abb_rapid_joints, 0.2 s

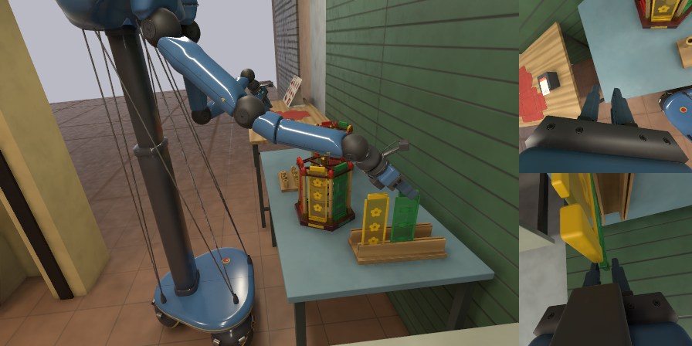R joints 27 41 39 30 -39 139, 755 -483 1007, 74 -3 -67, 4 100 0, 24. L joints 32 -6 129 0 -91 116, 423 426 1085, 44 27 -85, -42 -78 -47, 24. Torso joints 835. Base. Camera 322 -1198 1447, 1 91 -42, 99 -5 -9
T_ROB_R: MoveAbsJ [27.1,41.0,39.0,29.9,-38.6,138.6], vmax, fine, tool0;
T_ROB_R: g_MoveTo 24.2;
T_ROB_L: MoveAbsJ [31.6,-6.0,128.9,0.1,-91.4,116.3], vmax, fine, tool0;
T_ROB_L: g_MoveTo 23.9;
Set_torso [834.6];
Set_base [0.0,0.0,0.0];

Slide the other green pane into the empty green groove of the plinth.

T_ROB_R: MoveAbsJ [27.1,41.0,38.9,29.8,-38.6,138.6], vmax, fine, tool0;
T_ROB_L: MoveAbsJ [31.5,-6.0,128.9,0.0,-91.4,116.4], vmax, fine, tool0;
Set_base [-0.2,0.0,0.0];
